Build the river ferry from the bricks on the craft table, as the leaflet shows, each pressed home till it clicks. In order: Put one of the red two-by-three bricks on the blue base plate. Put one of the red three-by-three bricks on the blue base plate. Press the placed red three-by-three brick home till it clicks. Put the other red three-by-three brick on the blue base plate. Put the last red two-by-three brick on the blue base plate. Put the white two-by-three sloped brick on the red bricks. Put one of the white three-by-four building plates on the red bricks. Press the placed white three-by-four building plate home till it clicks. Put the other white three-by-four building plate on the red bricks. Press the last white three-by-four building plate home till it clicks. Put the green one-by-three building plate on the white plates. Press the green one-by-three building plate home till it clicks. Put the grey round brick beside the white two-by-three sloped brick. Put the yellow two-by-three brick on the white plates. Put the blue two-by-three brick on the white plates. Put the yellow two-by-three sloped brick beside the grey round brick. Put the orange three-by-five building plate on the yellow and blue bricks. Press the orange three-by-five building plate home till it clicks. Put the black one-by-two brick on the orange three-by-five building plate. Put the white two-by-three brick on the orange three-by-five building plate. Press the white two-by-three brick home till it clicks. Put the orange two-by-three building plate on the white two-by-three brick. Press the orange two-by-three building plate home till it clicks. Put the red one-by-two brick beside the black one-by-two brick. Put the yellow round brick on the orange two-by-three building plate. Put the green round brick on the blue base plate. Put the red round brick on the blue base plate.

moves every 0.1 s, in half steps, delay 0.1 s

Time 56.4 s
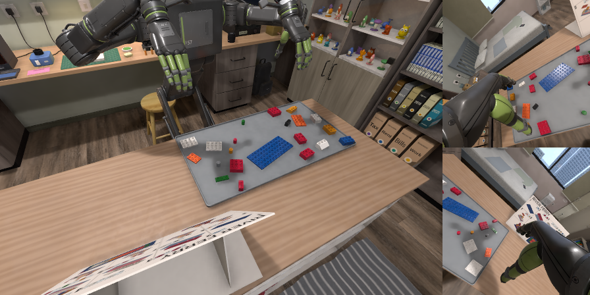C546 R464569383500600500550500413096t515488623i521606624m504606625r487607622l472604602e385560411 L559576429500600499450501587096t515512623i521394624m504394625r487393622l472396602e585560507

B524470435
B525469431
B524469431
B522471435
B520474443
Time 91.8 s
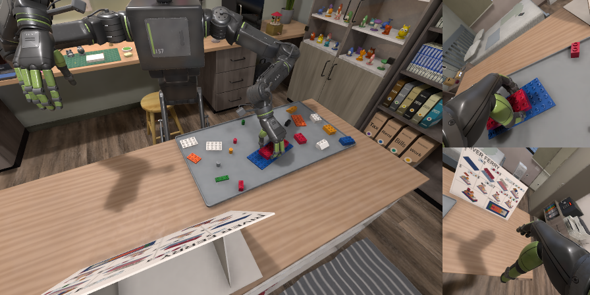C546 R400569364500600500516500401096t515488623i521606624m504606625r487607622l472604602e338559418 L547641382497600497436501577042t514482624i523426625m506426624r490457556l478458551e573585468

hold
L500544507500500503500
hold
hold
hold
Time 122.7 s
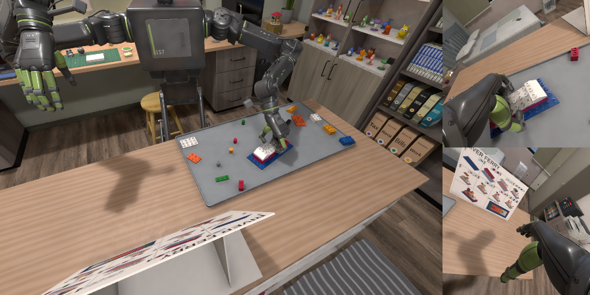C546 R401569364500600500516500401096t515488623i521606624m504606625r487607622l472604602e338560418 L549637384490599491439501579031t516484607i516422607m506456567r490457559l478459552e576582476

L528492471513500485500m500500506r500502505l501501506
L525498473512500486500m500501505r500499503
L515500483507500490500r500499503l500500503
L508504494r500500502
L501508502l500500501
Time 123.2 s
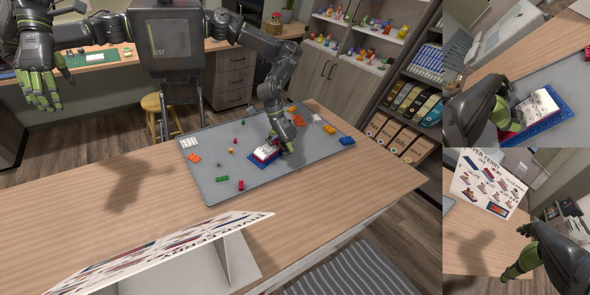C546 R401570363500600500516500401096t515488623i521606624m504606625r487607622l472604602e338560418 L555637379500600499439500579030t516484607i516422607m506457574r490459565l478461559e574583469

L498516504r500501501
L496524505l501500501e498502497
L496534505
L498540507t501502501
L499542506
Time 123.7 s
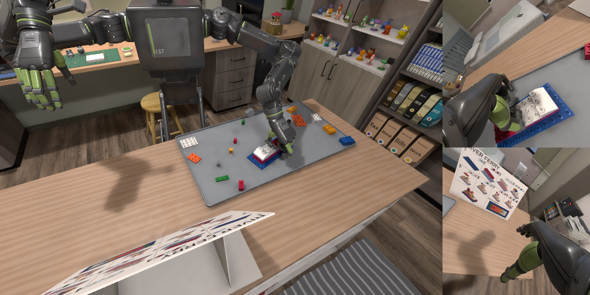C546 R400569364500600500516500401096t515488623i521606624m504606625r487607622l472604602e338559418 L554639379500600498439501579028t514482606i516422607m506457574r490460566l479461560e573583468

L502540506
L504528505t504505502
L507512502
L506498501t504506502
L500488500
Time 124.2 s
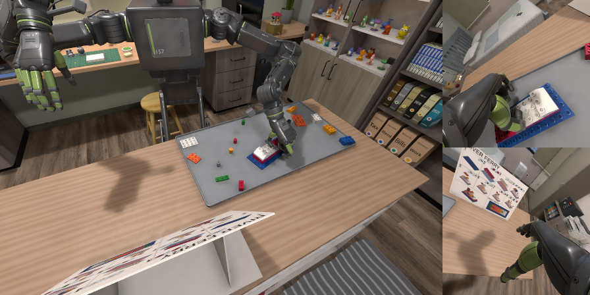C546 R401570363500600500516500401096t515488623i521606624m504606625r487607622l472604602e338560418 L555639379499600500439499579031t516485607i516422607m506457574r490460566l479461560e573583468

L486486495
L477488487t500500499
L482498489t499498499
L493508498t498497499
L500518503
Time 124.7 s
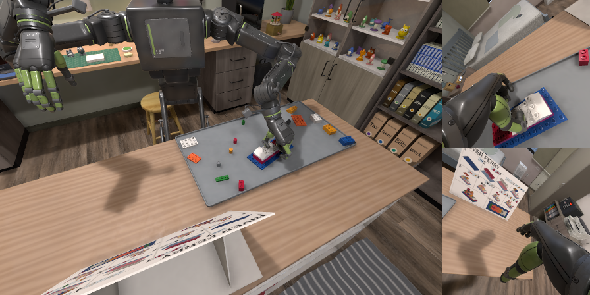C546 R401570363500600500516500401096t515488623i521606624m504606625r487607622l472604602e338559418 L552638376500600499439501579032t517485607i516422607m506457574r490460566l479461560e572584465

L499522506
L498530507
L499538506
L502542506t501502501
L502544506t502503501
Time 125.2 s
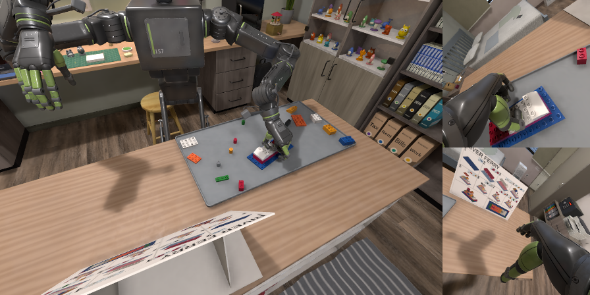C546 R400569364500600500516500401096t515488623i521606624m504606625r487607622l472604602e338559418 L551639376500600498439501579028t514482606i516422607m506457574r490460566l479461560e572585465

Lt503504502
Lt504505502
Lt504506502
hold
L505540506t504507502
L502520506
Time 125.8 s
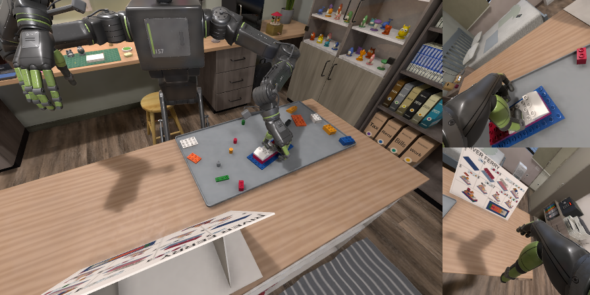C546 R400569364500600500516500401096t515488623i521606624m504606625r487607622l472604602e338559418 L551639376499600499439500579028t514482606i516422607m506457574r490460566l479461560e572585465

L502500506t504507502
L499486506t503508502
L494474505t502510504i499498504
L479456509496502498500t499504503e504482495
L457452516499504498500t497498502
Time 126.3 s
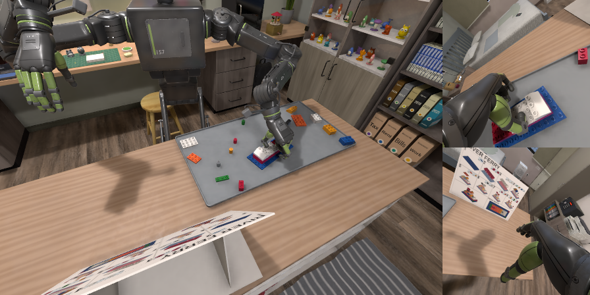C546 R401570363500600500516500401096t515488623i521606624m504606625r487607622l472604602e338560418 L551635377500600499439500579038t519491610i516420610m506457574r490460566l479461560e572583465

L426466521500506500500t497495500
L399482526500508500500t498496499
L387494530500508500500
L384498533500510500500
L384498533500510500500e463520448
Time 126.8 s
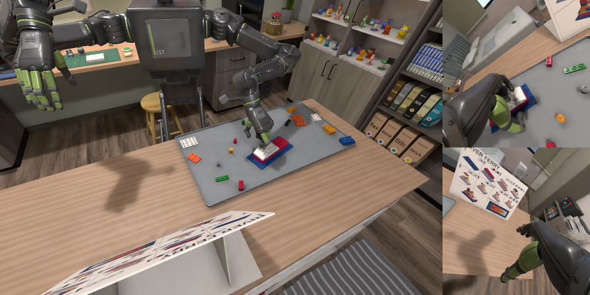C546 R401569363500600500516500401096t515488623i521606624m504606625r487607622l472604602e338560418 L527629383500600499444501583034t515487610i515419611m506457574r490460566l479461560e568586458

L384498533501510502500
L386498532501510502500
L386500532502510499500
L384502533502508499500
L386506532500508500500e420526441
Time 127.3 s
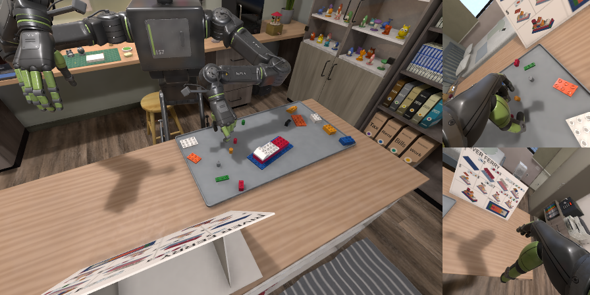C546 R401570364500600500516500401096t515488623i521606624m504606625r487607622l472604602e338560418 L495629392500600499452501588034t515487610i515419611m506457574r490460566l479461560e551594441

L390516531500510500500e417526450
L401528528500510500500e422530464
L431536522501506502500
L465536514
L489528506
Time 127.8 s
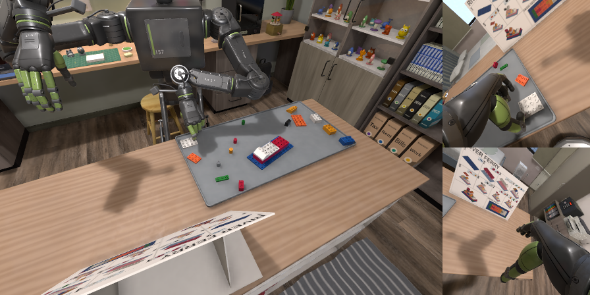C546 R400570363500600500516500401096t515488623i521606624m504606625r487607622l472604602e338559418 L470636399500600499458501591034t515487610i515419611m506457574r490460566l479461560e534601433

L497516502
L501508502
hold
hold
L501498502
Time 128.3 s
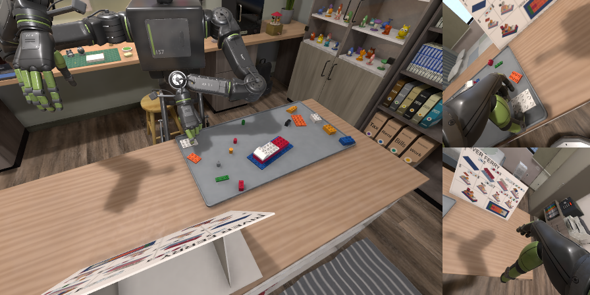C546 R401570363500600500516500401096t515488623i521606624m504606625r487607622l472604602e338559418 L469640399500600500458500591034t515487610i515419611m506457574r490460566l479461560e534603434

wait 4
L504498502
hold
hold
hold
L502510503
L504522502
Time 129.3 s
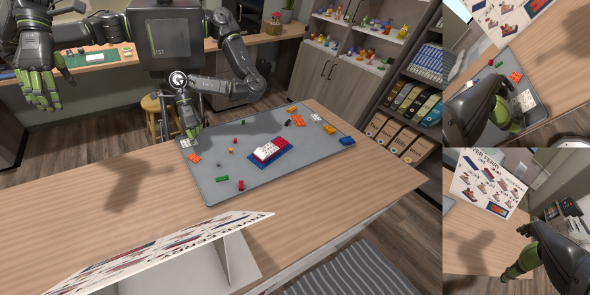C546 R401570363500600500516500401096t515488623i521606624m504606625r487607622l472604602e338559418 L469640399500600499458500591034t515487610i515419611m506457574r490460566l479461560e534603434

L504528502
L502526503
L502520503499502498500
L501512502t501495496i501504496
L501506502500500500500
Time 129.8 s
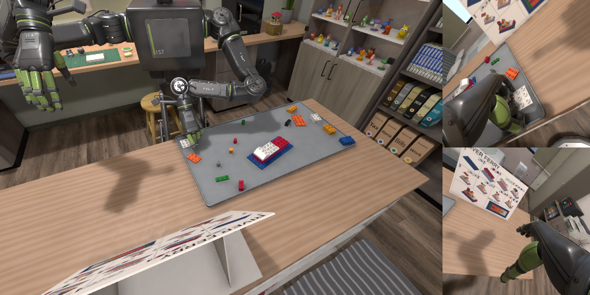C546 R401570364500600500516500401096t515488623i521606624m504606625r487607622l472604602e338559418 L470647399501600499459501591034t515487610i515420611m506457574r490460566l479461560e535605436

L501506502i501504497
Lt501495499i501503499
Lt501495500i501505500
Lt500497499i500502499
Lt500496499i500503499m500500498r500500498l500500498
Lt500495499i500504499m500500497r500500497
Ll500500497
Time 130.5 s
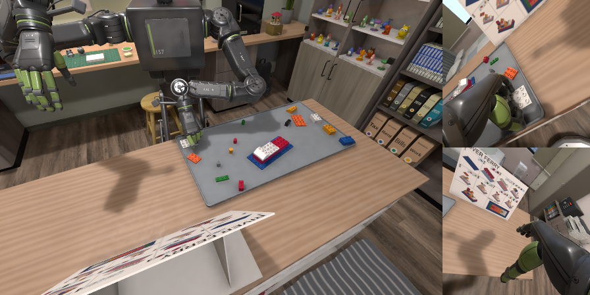C546 R401570364500600500516500401096t515488623i521606624m504606625r487607622l472604602e338559418 L469647399500600500459500591027t516482607i516424607m506457573r490460565l479461559e535605436

Lm500500498r500499498
hold
L502502503
L502492503
L504480502e504488492
L513464500e510480490
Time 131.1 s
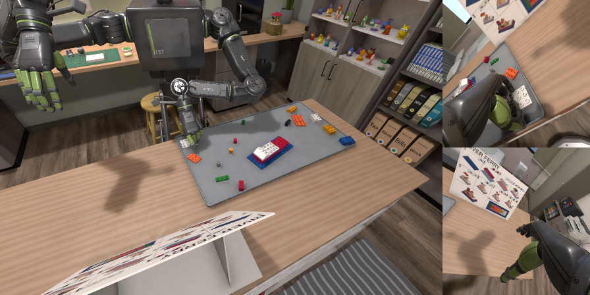C546 R401570363500600500516500401096t515488623i521606624m504606625r487607622l472604602e338560418 L470646399500600500459500591026t516482607i516424608m506457570r490459562l479461556e535604436

L526450501498498501500t501495499i501506499m500500498r500500499l500499499e522476496
L553450500498496501500e544474512
L582456498498494501500t501493499i501507498m500500498r500499498l500499498e566470527
L602472498500492503500e584468547
L612484498501490502500t500491498i501508497m500499498r500499498l500500498e589468561
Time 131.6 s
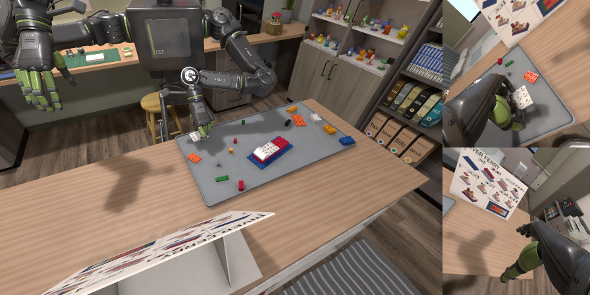C546 R401570363500600500516500401096t515488623i521606624m504606625r487607622l472604602e338559418 L486635398499600499455501589026t517482607i516425608m506457568r490458561l478460555e549597441

L616492497498490501500e585466571
L616496497498490501500t500490497i501510497m500499498r500500498l500499499e581464579
L616498497498490501500e570462582
L616498497498490501500t500489497i502511496m500500498r500499498l501499499e560462582
L616498497498492501500e551460580
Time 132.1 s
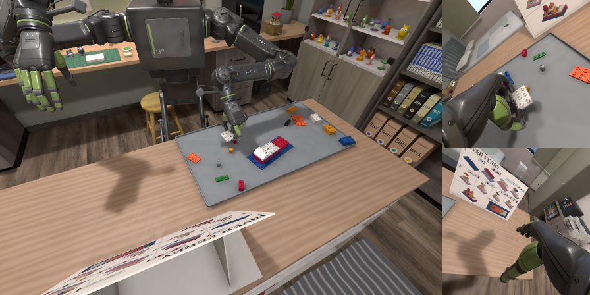C546 R401570364500600500516500401096t515488623i521606624m504606625r487607622l472604602e338559418 L518634397498600498446501584027t517481607i516425608m506455566r490458558l478459553e570587463

L615498496498492501500t500488497i502512496m500500498r500499498l500500498e541458574
L616498494498490501500
L615496496498490501500
L612498498498490501500
L607500499498492501500
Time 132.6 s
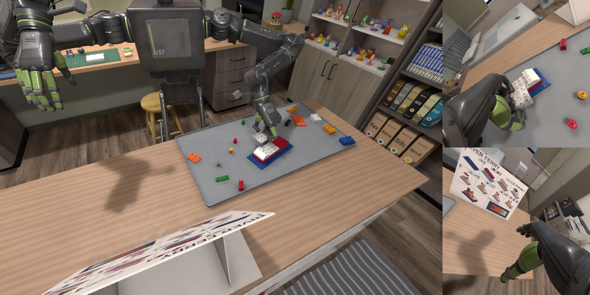C546 R401569364500600500516500401096t515488623i521606624m504606625r487607622l472604602e338560418 L550634395497600497439501579027t516481607i516425608m506455564r490457556l478459551e578577481

L580510499500494500500
L549514498500496500500
L520514500
L504510502
L500506503499498498500
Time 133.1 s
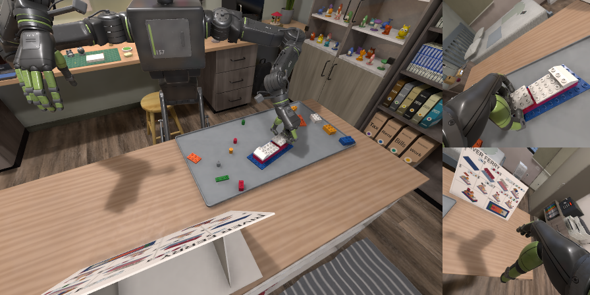C546 R401570363500600500516500401096t515488623i521606624m504606625r487607622l472604602e338560418 L562638395496600497437500578027t516481607i516425608m506455564r490457556l478459551e579575486

L498502501
hold
L498500501
hold
hold
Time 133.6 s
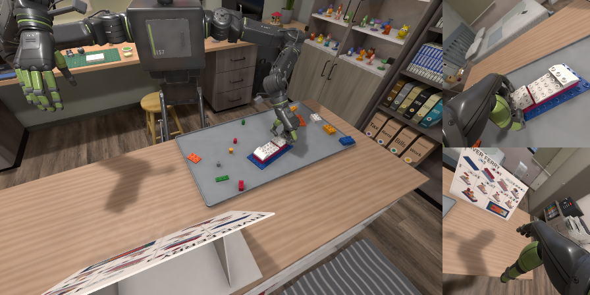C546 R401570364500600500516500401096t515488623i521606624m504606625r487607622l472604602e338560418 L562638395496600496436501577027t516481607i516425608m506455564r490457556l478459551e579575485

hold
hold
L497496502
hold
L498496501
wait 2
L497498500498502501500
L496500498
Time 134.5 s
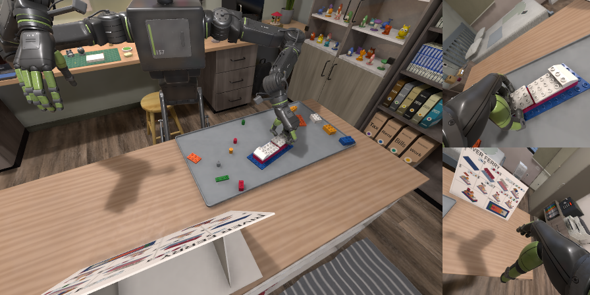C546 R401570364500600500516500401096t515488623i521606624m504606625r487607622l472604602e338560418 L562638395496600496437501578027t516481607i516425608m506455564r490457556l478459551e579575485

L497502500
L498502501
L498502501
L498504501
L498506501
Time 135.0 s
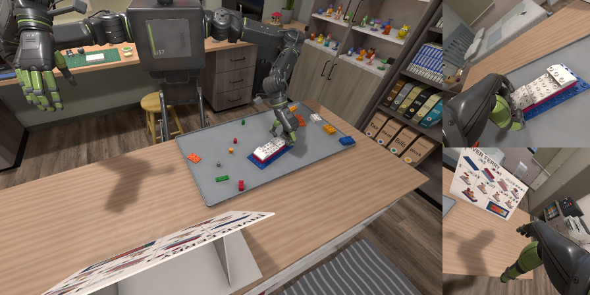C546 R401570364500600500516500401096t515488623i521606624m504606625r487607622l472604602e338560418 L561639394496600496437501578027t516481607i516425608m506455564r490457556l478459551e579576485

L500508503
L500508503
L500508503500500500500
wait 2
L500502503
L500496503
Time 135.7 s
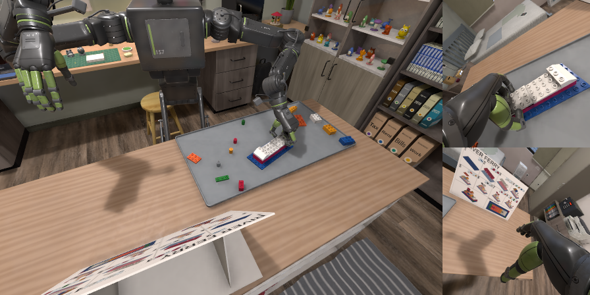C546 R401570364500600500516500401096t515488623i521606624m504606625r487607622l472604602e338560418 L561640394496600495437501578027t516481607i516425608m506455564r490457556l478459551e579576485

L498492501
L498492501497500500500
hold
L498498504
L500500503
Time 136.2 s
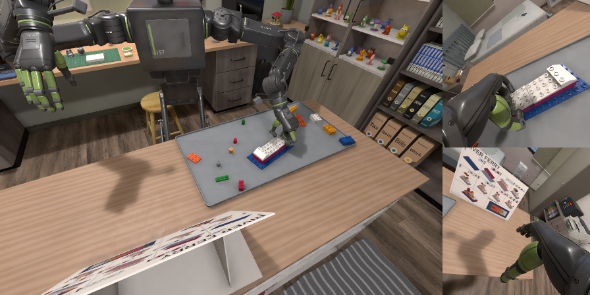C546 R401569364500600500516500401096t515488623i521606624m504606625r487607622l472604602e338560418 L561639394496600494437502578027t516481607i516425608m506455564r490457556l478459551e579576486

L498504501
L498506501
L498508501
hold
hold
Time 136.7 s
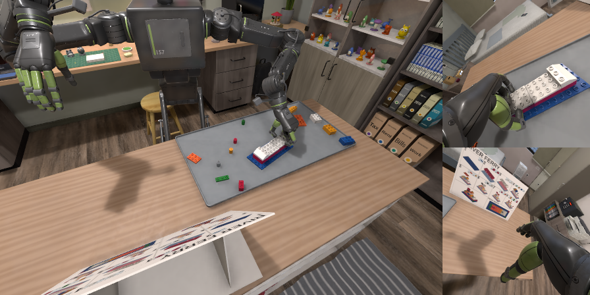C546 R401569364500600500516500401096t515488623i521606624m504606625r487607622l472604602e338560418 L561640394496600494437502578027t516482607i516425608m506455564r490457556l478459551e579576485

hold
L498502501t500494498i501506498
L498498501t500499500i500501500
Lt499502500i500498500
Lt499503501i499497500
Lt500503501i500497500
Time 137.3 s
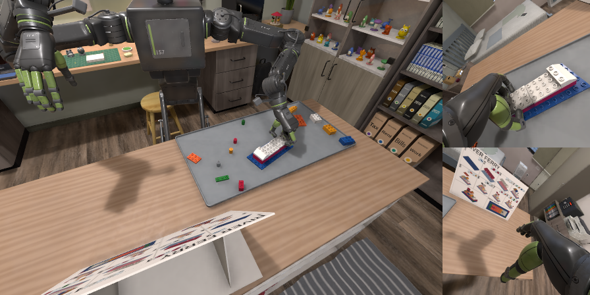C546 R401570363500600500516500401096t515488623i521606624m504606625r487607622l472604602e338560418 L561640394496600494437502578028t515482607i516424608m506455564r490457556l478459551e579576485

L500494503m500501503r500501502l500501501
L500486503t501500500m500500506r500503504l500501503
L502480499m500501507r500502506l501503504
L516484485503500498500m500500506r500501504l501501505
L529490473508500494500m500500505
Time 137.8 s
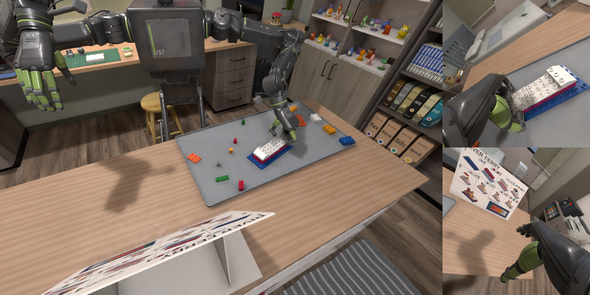C546 R401569364500600500516500401096t515488623i521606624m504606625r487607622l472604602e338560418 L562637394496600495437502578031t516484608i516422608m506456570r490460561l478461554e579576485

L528496474508500494500m500500503r500500502l500500502
L518502484l500500502
L508504494500500497500r500500502e498498491
L501508502r500500502l501500502
L498514504r500500502
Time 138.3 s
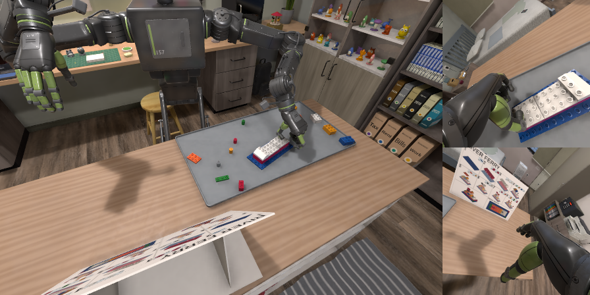C546 R401569364500600500516500401096t515488623i521606624m504606625r487607622l472604602e338559418 L568638389500600499437501578030t516484608i516421608m506456574r490460564l478461558e578576481

L496526505
L498534507t500501500
L498540507
L499542508t501503501
hold
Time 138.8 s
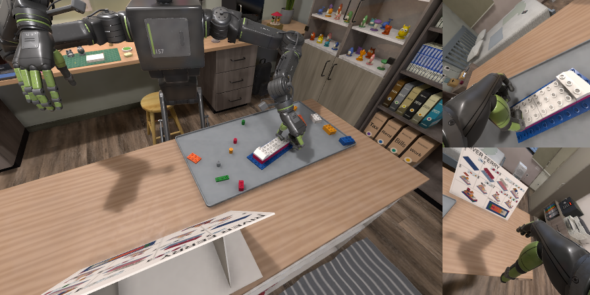C546 R400569364500600500516500401096t515488623i521606624m504606625r487607622l472604602e338559418 L567639389500600498437502578028t514481606i516421608m506456574r490460566l479461559e578577480

L504528505t503505502
L505512504t504506502
L504498502t504506502
L498488501t503506502
L487486493
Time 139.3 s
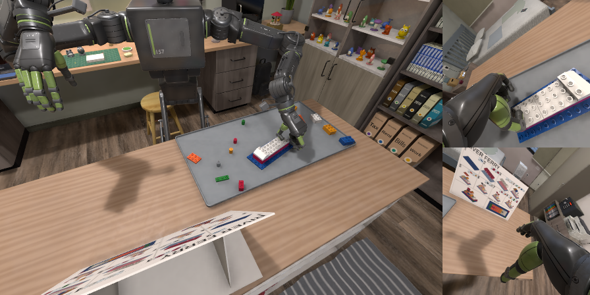C546 R401570363500600500516500401096t515488623i521606624m504606625r487607622l472604602e338560418 L568639389500600500437500578031t517485608i516421608m506456574r490460566l479461559e578577480

L477490487t500501500
L482498489t498497499
L492506496
L497516502
L498524504
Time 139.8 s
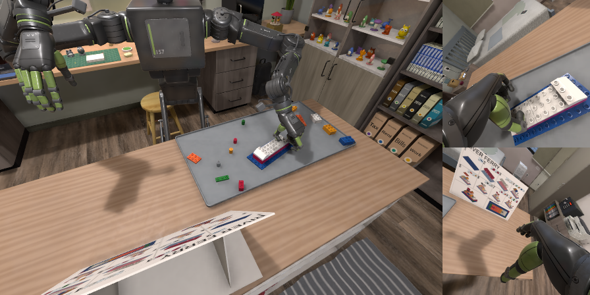C546 R401570363500600500516500401096t515488623i521606624m504606625r487607622l472604602e338559418 L564639386500600499437501578031t516485607i516421608m506456574r490460566l479461559e577579477

L498532507
L500540507
L502544506
L502544506t502503501
L505544506
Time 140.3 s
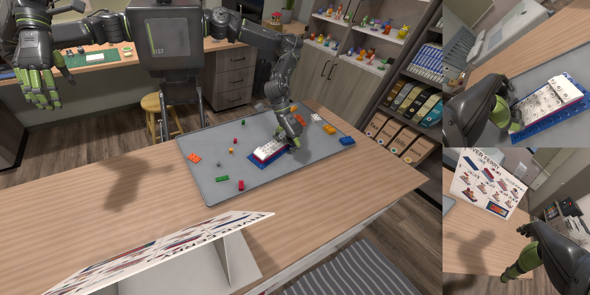C546 R400569364501600500516500401096t515488623i521606624m504606625r487607622l472604602e338559418 L563639386500600498437501578028t514482606i516421608m506456574r490460566l479461559e577579477

Lt504505502
L505544506
Lt504506502
L504540505t504506502
L504522505t504507502
L502502506t504507502
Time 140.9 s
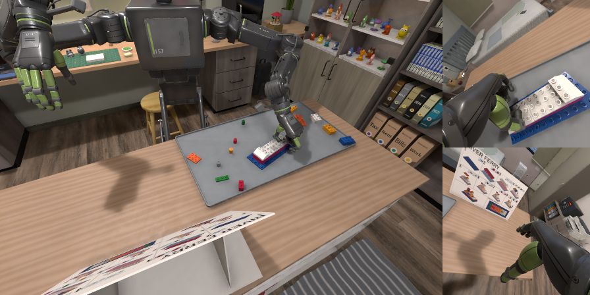C546 R400569364500600500516500401096t515488623i521606624m504606625r487607622l472604602e338559418 L564639386500600499437501578029t515483606i516421608m506456574r490460566l479461559e577579477

L499488506
L492478503t501498500i500506500
L477466493497504500500t499487499i501512500e499488486
L457464480499508498500t499486499
L432476464499514498500i501505500
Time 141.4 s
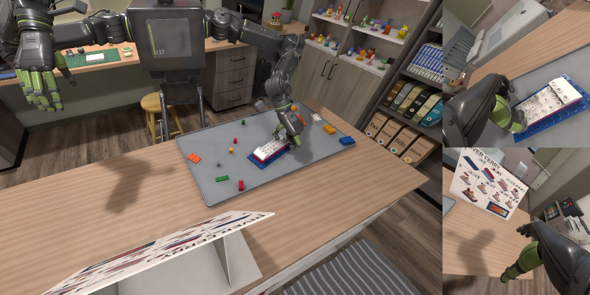C546 R401569364500600500516500401096t515488623i521606624m504606625r487607622l472604602e338560418 L561634385500600499439501579022t518480608i517430608m506456574r490460566l479461559e577577475

L415490454500516500500t499500499i500502500
L407496448500518500500
L404498447500520500500t500500499
L404498450500518500500t501497500
L405498452500518500500t500498500i500503499e455512428
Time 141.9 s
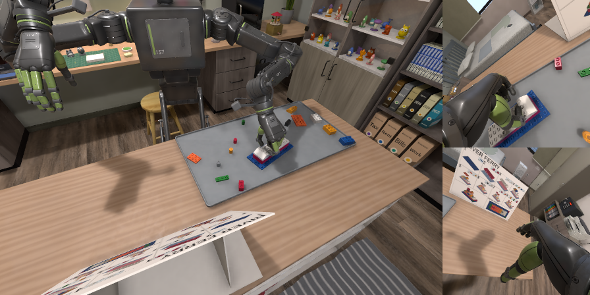C546 R401570363500600500516500401096t515488623i521606624m504606625r487607622l472604602e338559418 L537632372500600499452500588016t517475606i517433608m506456574r490460566l479461559e568584456

L406498449500520500500t500498500i500500499
L406500449498520501500
L407508450498518501500i500499500
L415518454499516498500
L440526468499512498500
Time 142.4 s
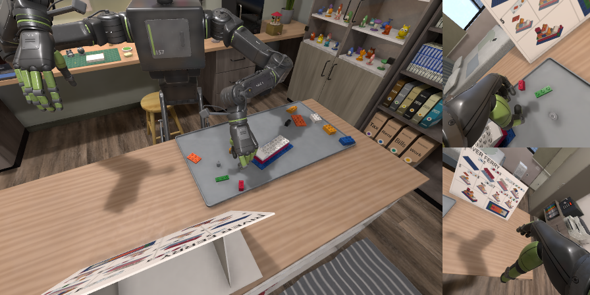C546 R401570363500600500516500401096t515488623i521606624m504606625r487607622l472604602e338560418 L511634357500600500469500595013t517473606i517433607m506456574r490460566l479461559e553588439

L468528484498506501500
L489522496
L498514501498502501500
L502506503
L502502503500500500500
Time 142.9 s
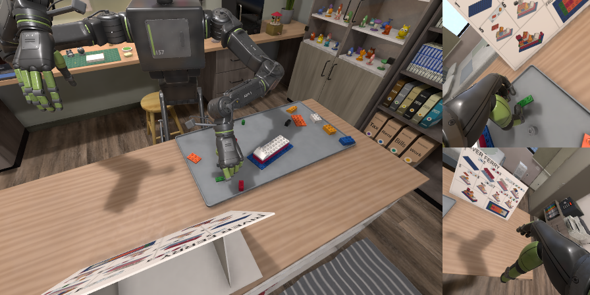C546 R401569364500600500516500401096t515488623i521606624m504606625r487607622l472604602e338560418 L505640354500600499473501596013t517473606i517434607m506456574r490460566l479461559e549591437

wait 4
L501498502
hold
L503498500
hold
L502498503
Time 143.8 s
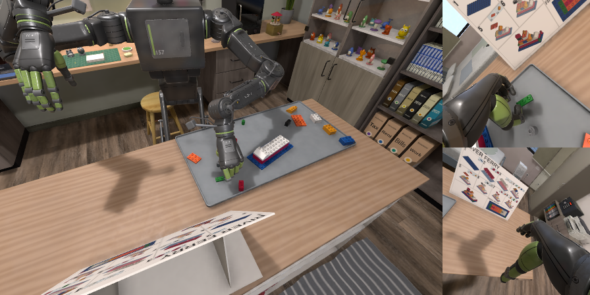C546 R401570363500600500516500401096t515488623i521606624m504606625r487607622l472604602e338560418 L505640354500600499473501596013t517473606i517434607m506456574r490460566l479461559e549591437

hold
hold
L501510502e498498497
L501520502
L501526502
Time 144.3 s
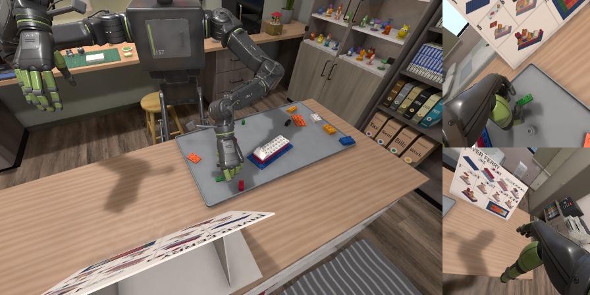C546 R401570364500600500516500401096t515488623i521606624m504606625r487607622l472604602e338560418 L505642354500600499473501596013t517473606i517434607m506456574r490460566l479461559e549591437

L502526503
L501520502
L500512503t500495500i500504500
L500506503
L501502502i500504500
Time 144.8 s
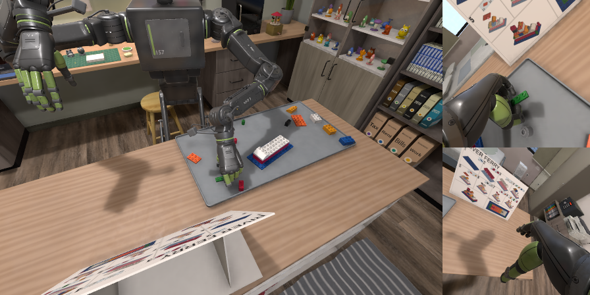C546 R401570364500600500516500401096t515488623i521606624m504606625r487607622l472604602e338560418 L505648354500600499473501596008t517469606i518436607m506456574r490460566l479461559e548593438

Li501505500
hold
Lt500499500i500505500
Lt501500499i500501499
Lt501496497i501504497m500500498r500500498l500500498
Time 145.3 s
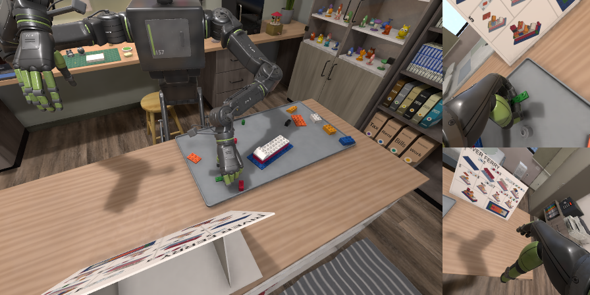C546 R401570363500600500516500401096t515488623i521606624m504606625r487607622l472604602e338560418 L505648354500600499473501596005t517468606i518440608m506456574r490460566l479461559e548593438

Lt501492495i501508495m500500497r500500497l500500497
Lt501491496i502509496m500500497
Lt501490496i502510496m500500497r500500497l501500497
L501496502i502511495m500500497r500500497
L500490503m500500497l501499498
